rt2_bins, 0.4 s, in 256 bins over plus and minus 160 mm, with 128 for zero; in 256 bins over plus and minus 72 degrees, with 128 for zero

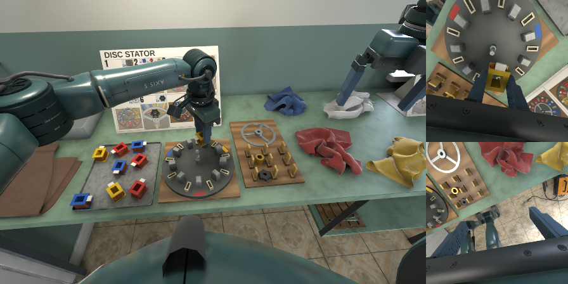R 390 -365 298, 0 0 -100, -25 -97 0, 110. L 511 -22 123, 1 0 -100, 89 45 0, 33. Base. Camera 109 -9 509, 69 -7 -72, -11 -99 0

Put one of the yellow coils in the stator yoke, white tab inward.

0 128 128 128 128 128 128 0 134 96 108 128 128 130 204 128 128 128
